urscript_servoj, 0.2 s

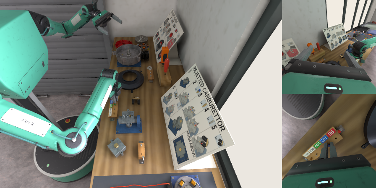R joints 58 11 -80 96 -122 95 -73, 493 57 27, 1 0 -100, 45 89 1, 8. L joints -18 57 38 138 -93 47 -21, 475 350 360, 80 -55 -23, -59 -77 -22, 110. Torso joints 656. Base. Camera 694 -529 764, -4 66 -75, 100 6 0
servoj([1.0132, 0.1892, -1.3922, 1.6678, -2.1247, 1.6667, -1.2767]) # right
rq_move(237) # right
servoj([-0.3200, 0.9891, 0.6603, 2.4037, -1.6290, 0.8160, -0.3665]) # left
rq_move(0) # left
set_torso([0.656])
set_base([0.000, 0.000, 0.0000])

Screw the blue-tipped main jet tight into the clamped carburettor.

servoj([1.0281, 0.1898, -1.3838, 1.6849, -2.1072, 1.6859, -1.2740]) # right
rq_move(255) # right
set_base([0.000, 0.000, 0.0001])
